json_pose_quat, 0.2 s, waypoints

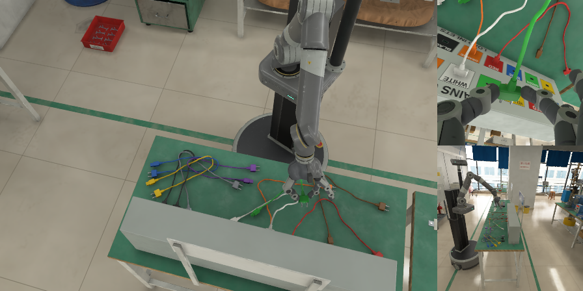R 508 383 1097, 24 29 -93, -77 64 0, 29, tips 0 -27 175, 30 94 177, 0 25 177, -30 94 177. Base. Camera 1091 554 2471, -35 -35 -87, -64 77 -5
{"arm": {"position": [0.508, 0.383, 1.097], "rotation": [0.174, -0.419, 0.888, 0.080], "gripper": 0.029, "thumb": [0.000, -0.027, 0.175], "index": [0.030, 0.094, 0.177], "middle": [0.000, 0.025, 0.177], "ring": [-0.030, 0.094, 0.177]}, "base": [0.000, 0.000, 0.000]}

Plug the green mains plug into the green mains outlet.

{"arm": {"position": [0.532, 0.394, 1.008], "rotation": [0.183, -0.317, 0.929, 0.053], "gripper": 0.014, "thumb": [0.000, 0.009, 0.158], "index": [0.030, 0.095, 0.177], "middle": [0.000, -0.027, 0.146]}}
